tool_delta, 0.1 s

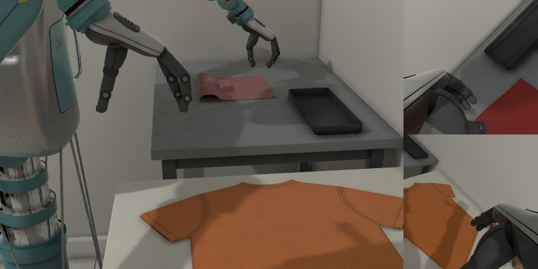R -94 256 743, 0 100 0, 100 0 7, 96, tips 15 -12 123, 21 106 124, 4 106 125. L 169 431 1593, -6 100 0, -100 -6 -4, 32, tips 15 -23 124, 21 -71 125, 4 -70 125. Base. Camera 1330, -1 38 92, 100 3 0

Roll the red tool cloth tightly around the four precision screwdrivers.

R500500500 L500480497506500500499t500500500
